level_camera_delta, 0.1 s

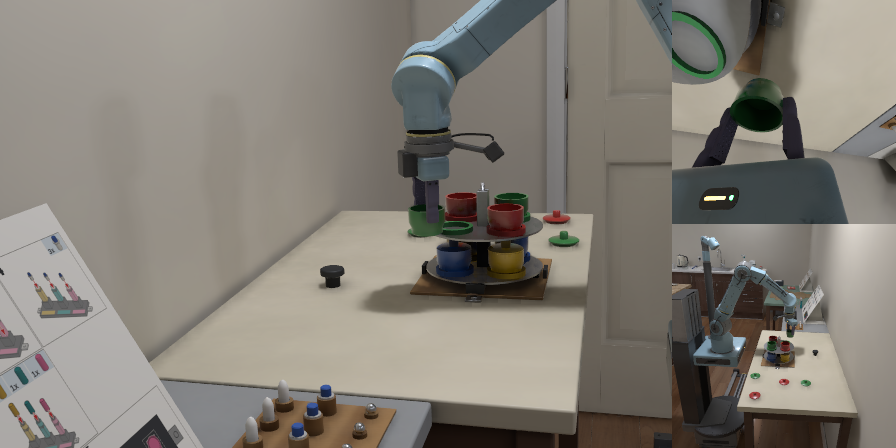R 121 288 1198, 0 100 0, 19 0 -98, 52. Base. Camera 1287, -1 24 97, 100 6 0

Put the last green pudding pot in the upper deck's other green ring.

R527492536500499500490 B500500500
